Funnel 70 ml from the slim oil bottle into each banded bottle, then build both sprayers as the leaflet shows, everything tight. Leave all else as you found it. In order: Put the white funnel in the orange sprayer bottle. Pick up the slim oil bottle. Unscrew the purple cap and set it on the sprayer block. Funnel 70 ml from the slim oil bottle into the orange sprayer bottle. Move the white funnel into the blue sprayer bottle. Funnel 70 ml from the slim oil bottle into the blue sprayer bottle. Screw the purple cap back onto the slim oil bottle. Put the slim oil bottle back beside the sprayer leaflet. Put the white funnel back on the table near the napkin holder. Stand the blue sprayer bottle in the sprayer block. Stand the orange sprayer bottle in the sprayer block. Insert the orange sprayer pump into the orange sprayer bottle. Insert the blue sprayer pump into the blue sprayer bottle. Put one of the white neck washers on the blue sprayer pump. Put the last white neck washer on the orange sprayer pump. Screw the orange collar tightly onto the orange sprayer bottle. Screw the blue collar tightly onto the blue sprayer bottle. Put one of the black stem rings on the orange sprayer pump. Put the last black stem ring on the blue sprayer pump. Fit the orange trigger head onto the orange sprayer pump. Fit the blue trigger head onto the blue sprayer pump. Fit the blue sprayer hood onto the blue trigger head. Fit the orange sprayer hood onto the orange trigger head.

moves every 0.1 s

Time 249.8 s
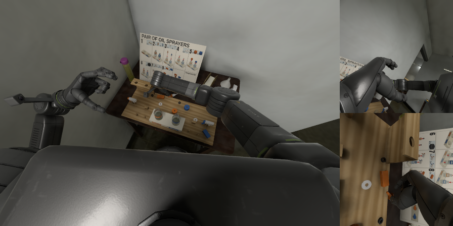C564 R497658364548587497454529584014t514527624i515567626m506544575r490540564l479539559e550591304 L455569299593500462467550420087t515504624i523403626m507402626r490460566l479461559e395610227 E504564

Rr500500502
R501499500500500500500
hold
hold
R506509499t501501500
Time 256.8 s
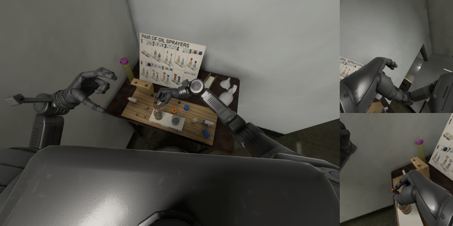C564 R484630323439551439430501571000t514537624i516555626m507544566r490542559l478540554e582614277 L454569299593501462467550420087t515504624i523403626m507402626r490460566l479461559e395610227 E504564

R501517500t501506498i501495498l501500500
R501513500r500500501
Rr500500501
Rt501503499i501497499
Rt499500500i500500501r500500499l500501500
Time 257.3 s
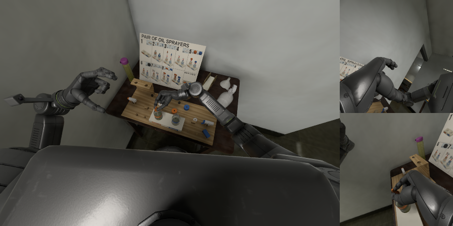C564 R484635323439551439430501571000t515536624i517556625m507544566r490542559l479540554e581615276 L454569299593501462467550420087t515504624i523403626m507402626r490460566l479461559e395610227 E504564

Rt499499500i499501500
Rt499498500i499501500
Rt500498500i500502499
Rt500497500i500503500
Rt500492500i499509500m500500502r500500502l500499502
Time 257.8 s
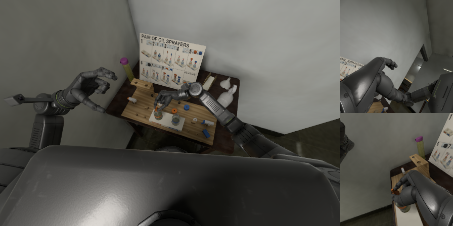C564 R484635323439551439430501571003t514533624i516559626m507544566r490542559l478541554e581615276 L454569299593501462467550420087t515504624i523403626m507402626r490460566l479461559e395610227 E504564

Rm500499505r500498503l500498503
Rt501495500i499506500m500500505r500497504l500499503
Rm500500505r500498503
Rm500500502r500500502l500500502
Rm499500502r500500502
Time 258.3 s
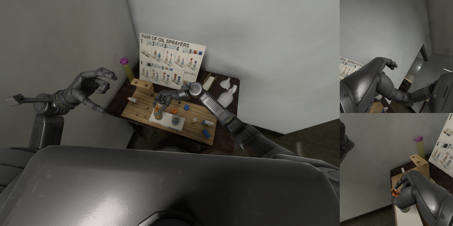C564 R484635323439551439430501571013t515527624i515566626m507543573r490539563l478540557e581615276 L454569299593501462467550420087t515504624i523403626m507402626r490460566l479461559e395610227 E504564

R503495503r500500502
R507488507m500500502r500500502l501500501
R511482510m500500501r500501501l501500501
R513480511r500501501
R510483509l500499501
